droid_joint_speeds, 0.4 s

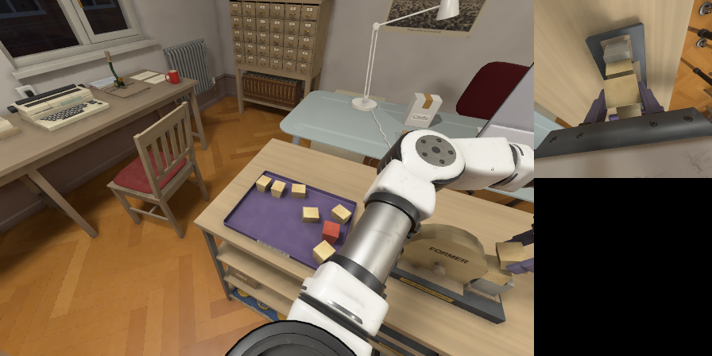R joints 17 107 100 74 75 100 14, 609 -439 169, 6 26 -96, -97 23 0, 50. Torso joints 620. Base. Camera 250 21 617, 70 19 -68, 26 -97 0

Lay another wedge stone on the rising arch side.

[-0.01, -0.01, 0.01, 0.02, 0.01, -0.02, 0.00, 0.66, 0.000, 0.000, 0.000, 0.000]
